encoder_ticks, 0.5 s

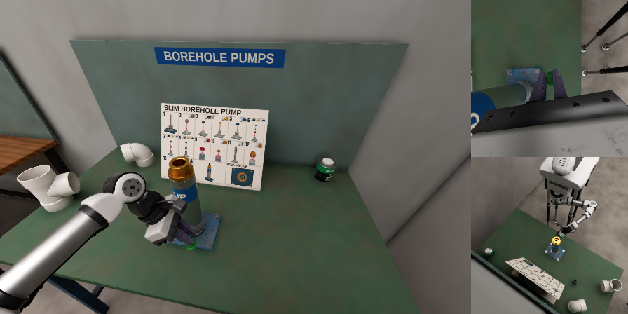R joints -109 90 82 128 58 83 65, 519 159 173, 5 -49 -87, -99 -10 0, 14. Torso joints 687. Base. Head 5 36. Camera 257 8 647, 80 7 -59, 9 -100 0
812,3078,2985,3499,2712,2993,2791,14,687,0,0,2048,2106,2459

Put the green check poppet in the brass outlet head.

835,3188,2847,3415,2592,2986,2633,9,687,0,0,2048,2105,2459
